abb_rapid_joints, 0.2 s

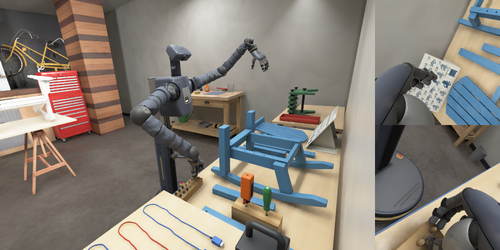R joints 30 83 -78 106 118 -45 -106, 267 -348 56, 0 0 -100, -17 98 0, 16, tips 15 31 124, 24 63 125, 6 62 126, -10 40 66, -22 40 59. L joints 110 48 -64 65 84 -102 -28, 588 384 612, 4 30 -95, -76 63 17, 96, tips 15 12 123, 21 -106 124, 4 -106 125, -13 -107 122, -28 -104 102. Torso joints 720. Base. Camera 601 -1226 664, -36 88 -30, 93 35 -7
T_ROB_R: MoveAbsJ [29.8,82.8,-78.2,105.8,117.5,-44.7,-105.8], vmax, fine, tool0;
T_ROB_R: g_MoveTo 16.2;
T_ROB_R: Set_thumb [15.2,31.3,124.4];
T_ROB_R: Set_index [23.7,62.5,125.3];
T_ROB_R: Set_middle [6.5,62.4,125.5];
T_ROB_R: Set_ring [-9.8,40.2,66.3];
T_ROB_R: Set_little [-21.5,39.5,59.5];
T_ROB_L: MoveAbsJ [109.9,47.8,-63.5,65.3,83.6,-102.4,-27.5], vmax, fine, tool0;
T_ROB_L: g_MoveTo 96.0;
T_ROB_L: Set_thumb [15.1,12.0,123.1];
T_ROB_L: Set_index [21.1,-105.7,124.2];
T_ROB_L: Set_middle [4.0,-106.2,125.3];
T_ROB_L: Set_ring [-12.5,-106.9,121.6];
T_ROB_L: Set_little [-28.1,-104.4,102.2];
Set_torso [719.9];
Set_base [0.0,0.0,0.0];

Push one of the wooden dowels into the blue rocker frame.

T_ROB_R: g_MoveTo 11.5;
T_ROB_R: Set_thumb [15.2,35.3,124.4];
T_ROB_R: Set_index [23.7,58.5,125.3];
T_ROB_R: Set_middle [6.5,57.4,125.6];
T_ROB_R: Set_ring [-9.9,39.9,66.5];
T_ROB_R: Set_little [-21.2,39.5,59.9];
